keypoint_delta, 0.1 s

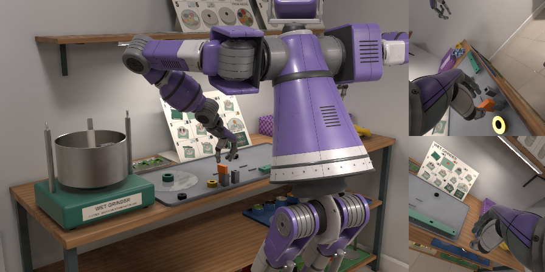R 534 318 1803, 0 100 0, -50 0 86, 16, tips 15 31 124, 23 62 126, 7 62 125, -10 40 66. L 69 502 1576, -15 97 19, -78 0 -62, 32, tips 15 -23 125, 24 -70 125, 7 -70 125, -10 -40 66. Base. Camera 610, 0 26 97, 100 0 0

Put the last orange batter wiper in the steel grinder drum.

R500500500500500500500500500t500500500m500500500r500500499 L500527500506499505494499495t500496500i500505500m500506500r500500500 B500500500
